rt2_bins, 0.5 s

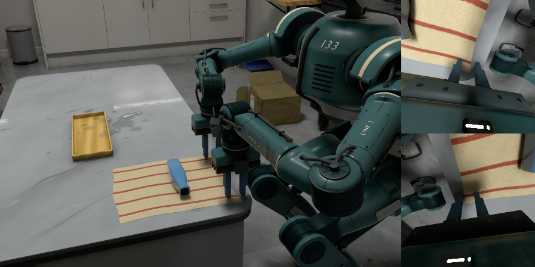R 374 -89 21, 1 0 -100, 100 4 1, 28. L 370 115 18, -1 0 -100, -100 -4 1, 28. Base. Camera 638 896 589, -20 -87 -44, -97 24 -2

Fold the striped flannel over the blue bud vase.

0 128 128 119 128 128 128 190 128 128 119 128 128 128 190 128 128 128
